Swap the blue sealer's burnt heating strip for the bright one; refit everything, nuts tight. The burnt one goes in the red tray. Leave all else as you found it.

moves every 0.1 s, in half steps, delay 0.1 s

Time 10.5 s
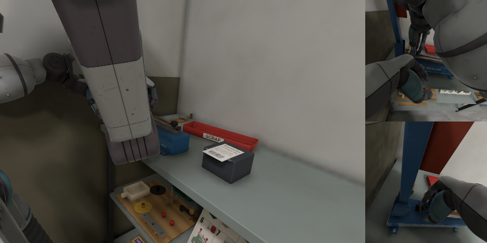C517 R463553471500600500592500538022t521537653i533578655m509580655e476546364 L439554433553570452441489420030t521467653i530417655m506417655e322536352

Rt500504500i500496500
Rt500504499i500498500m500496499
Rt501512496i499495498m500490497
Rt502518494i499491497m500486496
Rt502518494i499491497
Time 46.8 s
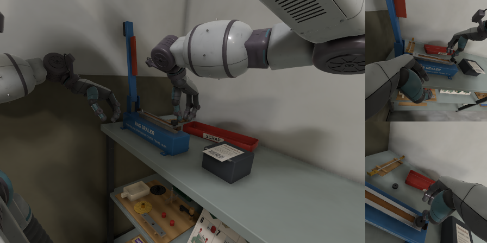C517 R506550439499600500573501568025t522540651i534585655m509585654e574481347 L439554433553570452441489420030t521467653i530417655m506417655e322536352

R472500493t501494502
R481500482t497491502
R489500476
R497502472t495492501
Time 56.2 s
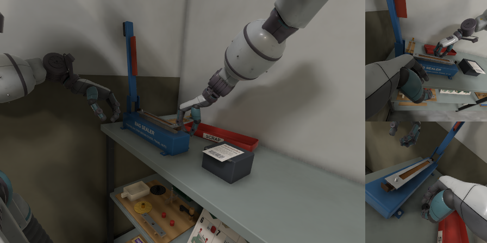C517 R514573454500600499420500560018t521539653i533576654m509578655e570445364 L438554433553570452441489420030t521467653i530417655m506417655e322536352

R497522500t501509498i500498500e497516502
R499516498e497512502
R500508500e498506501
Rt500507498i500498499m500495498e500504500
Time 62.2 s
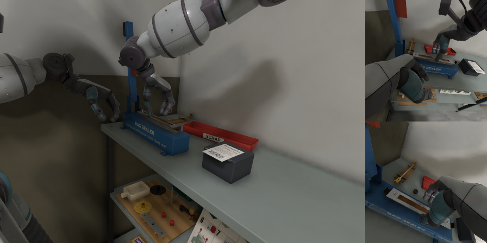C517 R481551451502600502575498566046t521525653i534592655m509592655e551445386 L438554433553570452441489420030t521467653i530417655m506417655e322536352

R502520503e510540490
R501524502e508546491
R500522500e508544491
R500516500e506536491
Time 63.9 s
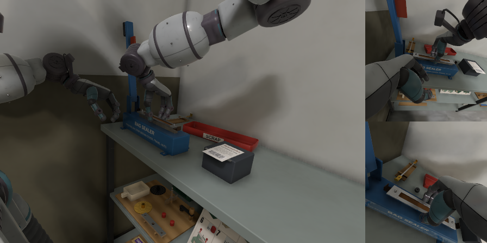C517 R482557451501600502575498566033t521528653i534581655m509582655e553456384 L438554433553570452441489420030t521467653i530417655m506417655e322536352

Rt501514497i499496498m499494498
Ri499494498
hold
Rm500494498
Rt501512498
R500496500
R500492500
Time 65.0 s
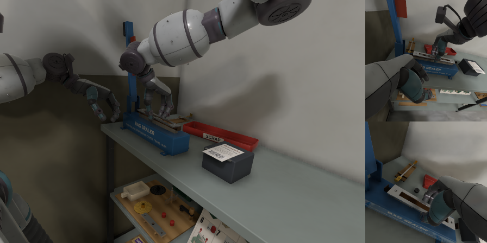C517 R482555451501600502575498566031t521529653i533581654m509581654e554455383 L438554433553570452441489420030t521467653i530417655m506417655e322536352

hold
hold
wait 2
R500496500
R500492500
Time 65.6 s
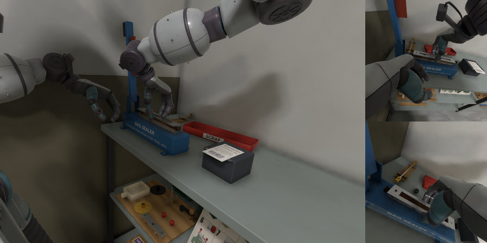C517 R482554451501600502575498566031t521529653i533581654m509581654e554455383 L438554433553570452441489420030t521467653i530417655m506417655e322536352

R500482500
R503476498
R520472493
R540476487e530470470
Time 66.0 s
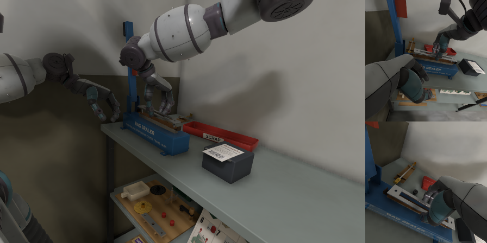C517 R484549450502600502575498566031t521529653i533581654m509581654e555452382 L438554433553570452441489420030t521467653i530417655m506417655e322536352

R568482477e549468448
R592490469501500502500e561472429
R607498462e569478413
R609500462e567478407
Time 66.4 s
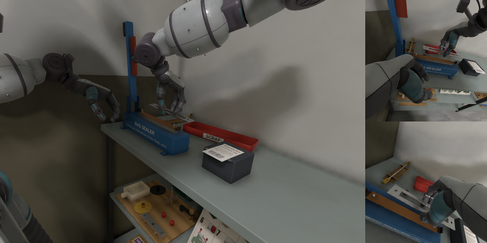C517 R500548445501600502575498566031t521529653i533581654m509581654e567447369 L438554433553570452441489420030t521467653i530417655m506417655e322536352

R609498462501500502500e562476403
R608500461e557478402
R608500461501500502500t500512498e552480400
R608500461e545482401
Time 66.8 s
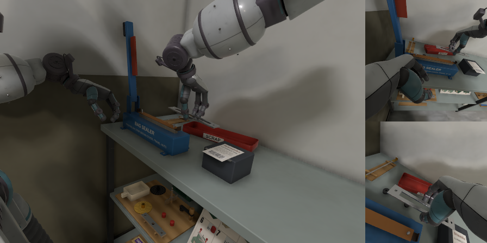C517 R521548437500600503575498566031t521529653i533581654m509581654e578442349 L438554433553570452441489420030t521467653i530417655m506417655e322536352

R609498462501500502500e540482400
R609500462e535482401
R608500464501500502500e529484403
R608500464e525486404
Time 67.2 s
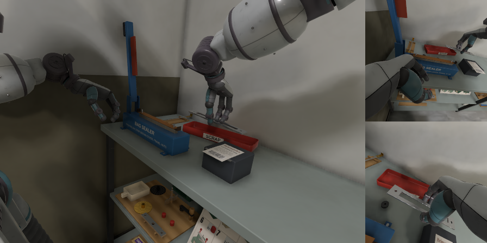C517 R544548430499600504575499566031t521529653i533581654m509581655e585439329 L438554433553570452441489420030t521467653i530417655m506417655e322536352

R608498464503500500500e519486406
R609500462e516494405
R608498461501500502500e514518396
R608500461501500502500e511522402
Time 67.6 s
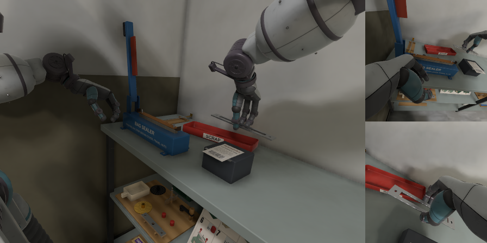C517 R565547423498600505575498566031t521529653i533581654m509581655e589439310 L438554433553570452441489420030t521467653i530417655m506417655e322536352

R608502461e505510414
R611498464503500500500e501494429
R608496464e499506428
R607502462501500502500e499522428
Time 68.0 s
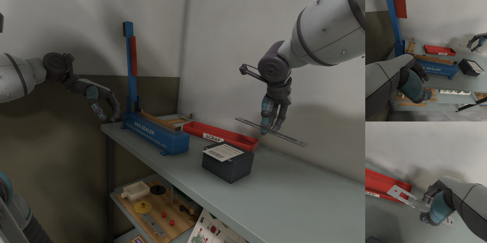C517 R587548415497600505575499566031t521529653i533581654m509581655e590440294 L438554433553570452441489420030t521467653i530417655m506417655e322536352

R605502463e497516440
R602510466503500500500e496506458
R580532473e497512480
R554554482e499524496
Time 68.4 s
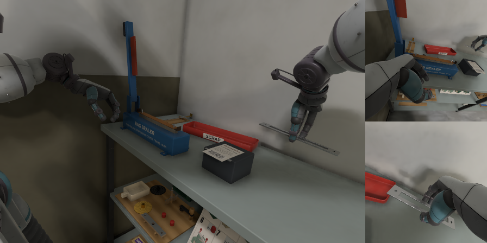C517 R607550408496600507575498566031t521529653i533581654m509582655e589442284 L439554433553570452441490420030t521467653i530417655m506417655e322536352

R526584491e502544513
R510596497e501556522
R500592500e500554523
R498574501e499546518
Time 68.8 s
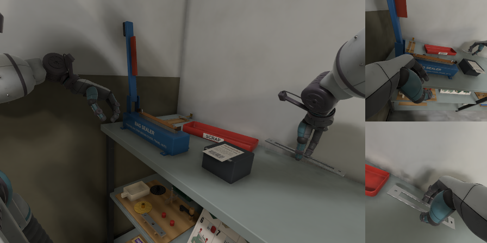C517 R611568407496600506575499567031t521529653i533581654m509581655e589452288 L438554433553570452441489420030t521467653i530417655m506417655e322536352

R498554501e498534514
R497538500e499526508
R500520500
R499516498
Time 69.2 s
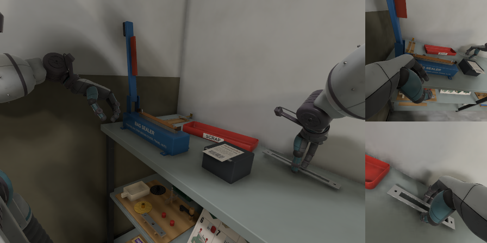C517 R611576407497600507575498566031t521529653i533581654m509581654e589457291 L438554433553570452441489420030t521467653i530417655m506417655e322536352

R500506500
R500506500t500510498i500496500m500496499
Rt500503500i500499500m500498500
Rt500499500i500501500m500501500
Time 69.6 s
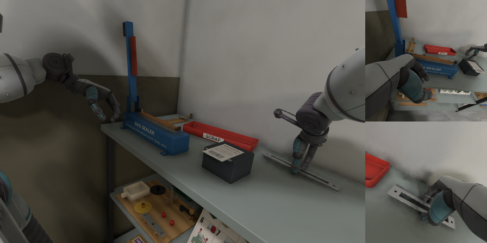C517 R611577407497600507575498566032t521529653i534581655m509581654e589458291 L438554433553570452441489420030t521467653i530417655m506417655e322536352

hold
Rt500499500i500501500m500501500
Rt500498500i500501500m500501500
Rt500496500i500503500m500504500
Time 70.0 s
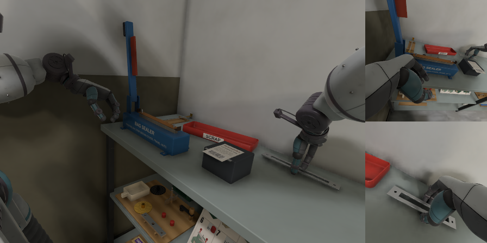C517 R611577407497600507575498566034t520528653i533583655m509583654e589458291 L438554433553570452441489420030t521467653i530417655m506417655e322536352

Rt500492500i500508500m500510500
Rt501492500m500511500
Rt501492500m500510500
Rt501494501
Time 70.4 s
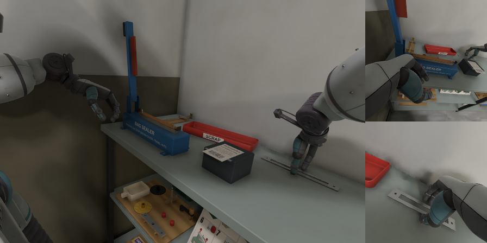C517 R611577407497600507575498566047t521524653i534590655m509593654e589458291 L438554433553570452441489420030t521467653i530417655m506417655e322536352

Rt501495501m500504501
Rt501499501
Rt500501500
Rt500506500i500498500m500498500
Rt501511498i500496499m500496499
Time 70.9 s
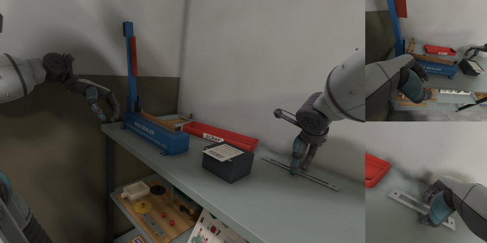C517 R611577407497600507575498566048t521524653i534590655m509595654e589458291 L438554433553570452441489420030t521467653i530417655m506417655e322536352

Rt501513498i500495499m500494499
Rt501512498m500495499
Rt500503500i500499500
Rt499497501i500502501m500499501
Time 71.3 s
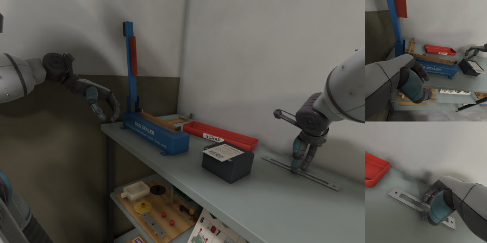C517 R611577407497600507575498566032t522535652i534586654m509590653e589458291 L438554433553570452441489420030t521467653i530417655m506417655e322536352

R499502498t499497501i500499501
R499492498t499493501i500503500
R499480498
R500466500499500498500t500495501i500502500m500498500
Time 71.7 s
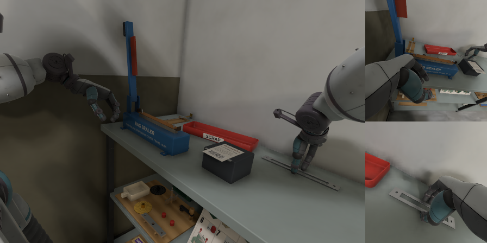C517 R611574407497600507575498566040t521529653i534589654m509591654e589457290 L438554433553570452441489420030t521467653i530417655m506417655e322536352

R498460501498500497500t500495500i500503500m500501500
R498472501t500496500
Rt500497500i500502500
hold
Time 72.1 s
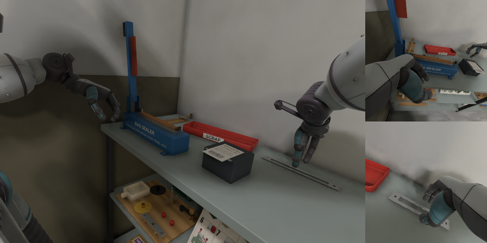C517 R611570407498600506575497566046t521525653i534591654m509591654e589454289 L438554433553570452441490420030t521467653i530417655m506417655e322536352

hold
hold
R500500500499500498500
Re500494507
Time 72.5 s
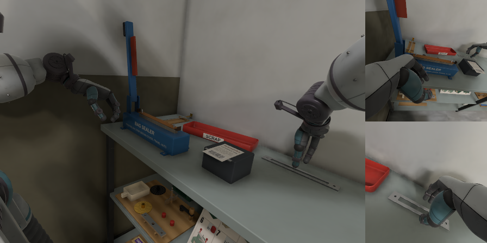C517 R611570407499600505575497566046t521525653i534591654m509591654e589454289 L438554433553570452441489420030t521467653i530417655m506417655e322536352

Rt500497501i499505501m499496498
Rt500487502i496517503m498480487
Rt500473501i495529501m498467466
Rt501470499i493527499m500471453
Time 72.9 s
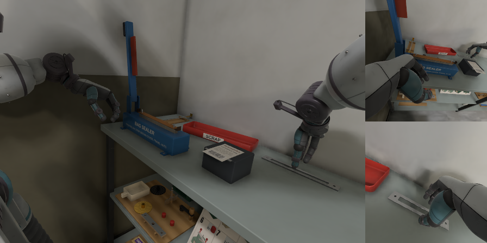C517 R611570407499600505575497566063t521506655i529614657m507564630e589453290 L438554433553570452441489420030t521467653i530417655m506417655e322536352

Ri493520496m501483459
Rt500487498i493511497m501495477
Rt500493498m501497490
Rt500496499m500500493
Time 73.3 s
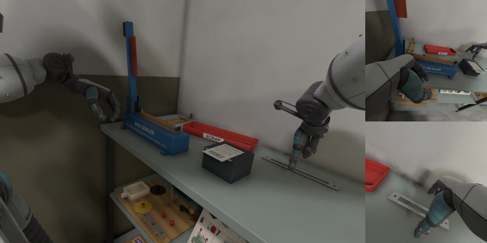C517 R611570407499600505575497566083t521488652i522629653m508554598e589453289 L438554433553570452441489420030t521467653i530417655m506417655e322536352

hold
R500494500m500501497
R500484500t500503501i500498501
R500464500t500507501i500495501
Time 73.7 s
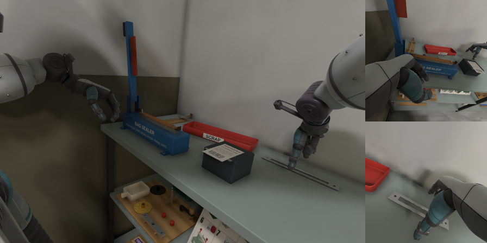C517 R611568407499600505575497566084t522487652i522628653m508555593e589453289 L438554433553570452441489420030t521467653i530417655m506417655e322536352

R498444501t500510501i500492501
R490430503t500511500i500491500e500458487
R478426507499500498500t500510500i500490500e500454493
R452442516t500510500i500490500
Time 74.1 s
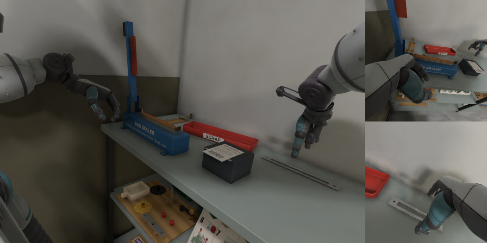C517 R609556407500600505575497566065t522500653i522616654m508555593e589445286 L438554433553570452441489420030t521467653i530417655m506417655e322536352

R428462527497500500500t500510500i500490500
R405488534497500500500t500510498i500489497e503500538
R395496537t500511492i500489491e505506549
R392500539t501511485i501490486e504508555
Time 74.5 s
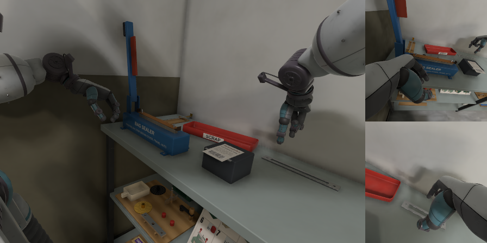C517 R589551414500600504575497566041t522516649i522599648m508555593e590444292 L438554433553570452441489420030t521467653i530417655m506417655e322536352

R391500538t502510482i503491484e501512562
R392498539t502507487i503491489e499510568
R391500538499500498500t501507494i501496495e495512574
R391502538t500506498i500496499e495516579
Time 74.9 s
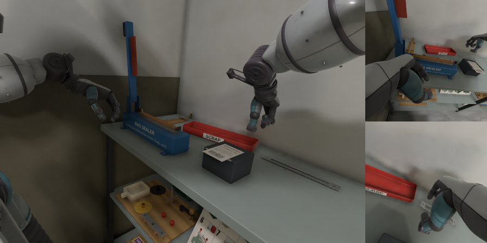C517 R570551421501600504575497566027t524525634i525590635m508555593e590447305 L438554433553570452441489420030t521467653i530417655m506417655e322536352

R392500539t500502500i500497500e491516582
R391504538e488518587
R392498539t500501500i500498500e483516590
R391500538t500501500m500500499e478518594
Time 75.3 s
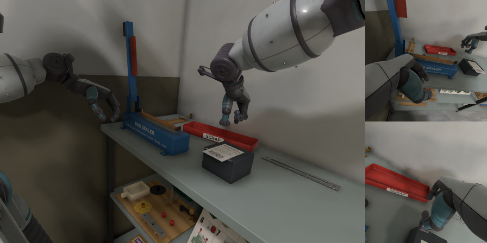C517 R548551429501600504575496566023t524528634i525587635m508555593e587450322 L439554433553570452441489420030t521467653i530417655m506417655e322536352

R391502538497500500500t500502499i500498499m500500496e473522598
R392500539t500501500i500500501m500499500e469520598
R391500538i500500501m500500501e462522599
R392500536i500501500e458524597
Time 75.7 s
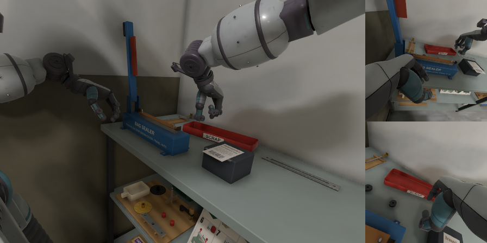C517 R526551436502600503575497566020t524530633i525586636m508554592e581454342 L438554433553570452441489420030t521467653i530417655m506417655e322536352

R392498536e453524598
R391500538e446524598
R392502539499500498500e441526597
R393500541e434524592
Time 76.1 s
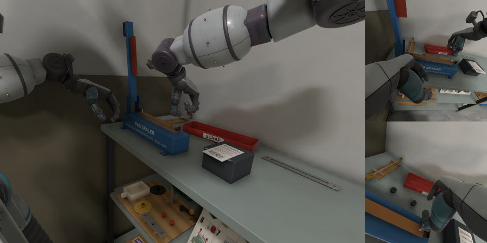C517 R501551445502600502575497566021t524530633i525587635m508554593e571459361 L438554433553570452441489420030t521467653i530417655m506417655e322536352

R392504536e433528588
R408508531e440526573
R427518523e449528556
R458520514
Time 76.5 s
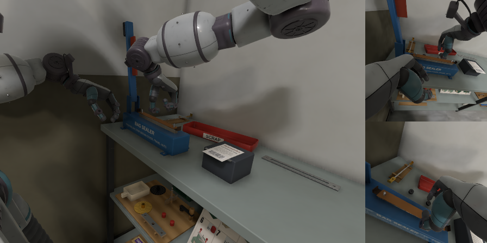C517 R484553451503600502575497566021t524530633i525587635m508554593e558465377 L438554433553570452441489420030t521467653i530417655m506417655e322536352

R480518507
R497514502
hold
hold
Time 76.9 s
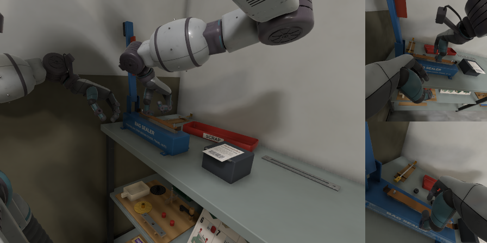C517 R482555451502600502575497566021t524530633i525587635m508554593e556467378 L438554433553570452441489420030t521467653i530417655m506417655e322536352

hold
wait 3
R500506500
R500512500
R500520500
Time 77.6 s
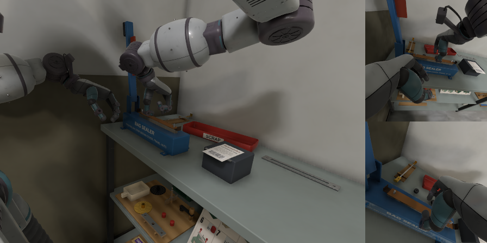C517 R482556451502600502575497566021t524530633i525587635m508554593e556468378 L438554433553570452441489420030t521467653i530417655m506417655e322536352

R500522500
R500520500
R500514500e497502502
R500508500
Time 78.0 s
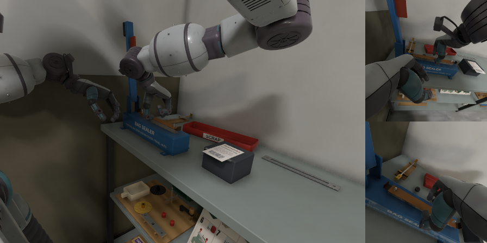C517 R482560451502600502575497566021t524530633i525587635m508554593e555470378 L438554433553570452441489420030t521467653i530417655m506417655e322536352

hold
hold
Rt500502500i500499501
Rt500505500i500496501
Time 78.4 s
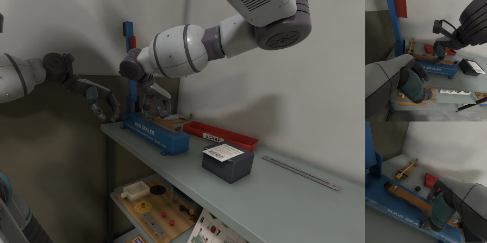C517 R482561451502600502575497566020t524530633i525587635m508554593e555470378 L438554433553570452441489420030t521467653i530417655m506417655e322536352

Ri500495500
Ri501495500
Ri501495500
Rt500501500i501495500
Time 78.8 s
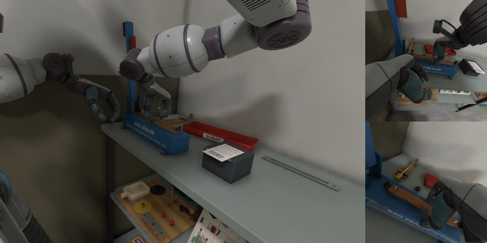C517 R482561451502600502575497566012t524535633i526580636m508554593e555470378 L438554433553570452441489420030t521467653i530417655m506417655e322536352

Rt500497500i501495500
Ri500495500
Ri500495500
Ri500495500
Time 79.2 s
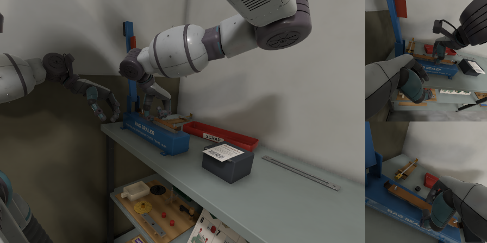C517 R482561451502600502575497566012t524532633i527575636m508554593e555470378 L438554433553570452441489420030t521467653i530417655m506417655e322536352

Rt500499500i501495500
Rt500501499i500499499
Rt500503499i500498498m500500498
Ri500498498m500499496
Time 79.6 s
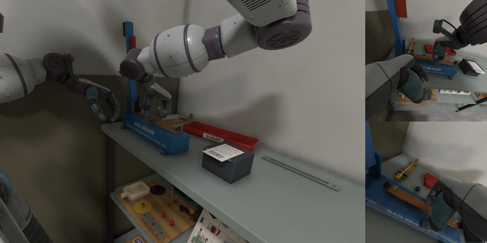C517 R483561451502600502575497566011t524533633i527573635m508555592e555470378 L438554433553570452441489420030t521467653i530417655m506417655e322536352

Rt500503500
Rm500500496
Rm500500496
Rt500501499m500500496
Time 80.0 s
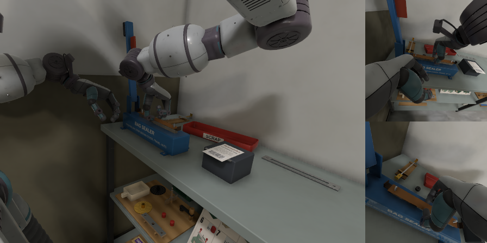C517 R482560451502600502575497566009t524534634i527574635m509554586e555470378 L438554433553570452441489420030t521467653i530417655m506417655e322536352

hold
Rm500501497
hold
hold
hold
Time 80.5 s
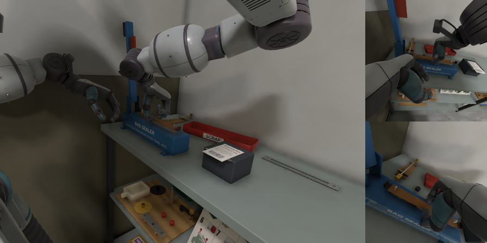C517 R482560451502600502575497566010t524534633i527574635m509555583e555470378 L438554433553570452441489420030t521467653i530417655m506417655e322536352

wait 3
R501502502
hold
R501498502
R501492502
R501486502
R500482500
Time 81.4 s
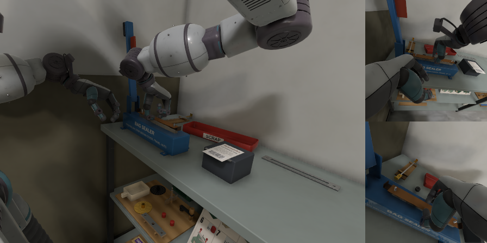C517 R483559452502600502575497566010t524534633i527574635m509555583e556469378 L438554433553570452441489420030t521467653i530417655m506417655e322536352

R500480500
R500478500
R500482500
R500488500
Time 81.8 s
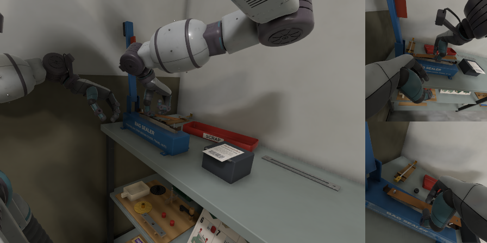C517 R482555452502600502575497566010t525534633i527573635m509555583e556467378 L438554433553570452441489420030t521467653i530417655m506417655e322536352

hold
hold
hold
hold
hold
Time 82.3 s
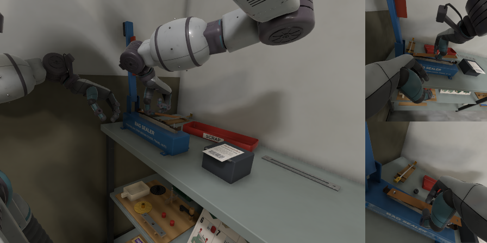C517 R482555452502600502575497566010t524534633i527573635m509555583e556467378 L438554433553570452441489420030t521467653i530417655m506417655e322536352

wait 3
R498498501
R498492501
R498488501e500486503
R500486500
R500486500
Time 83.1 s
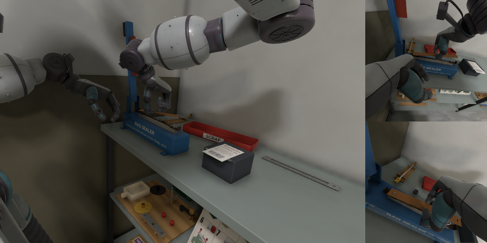C517 R482552452502600502575497566010t524534633i527573635m509555583e556465379 L438554433553570452441490420030t521467653i530417655m506417655e322536352

hold
hold
hold
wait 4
R511498494
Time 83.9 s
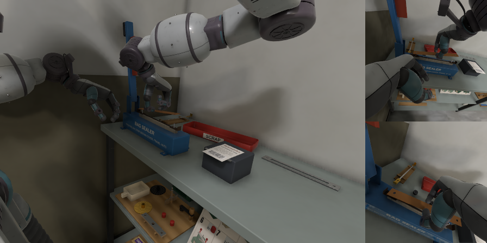C517 R482552452502600502575497566010t524534633i527573635m509555583e556465378 L438554433553570452441489420030t521467653i530417655m506417655e322536352

R525496486
R551494471e539484458
R576496458e556478438
R594498449e567474419
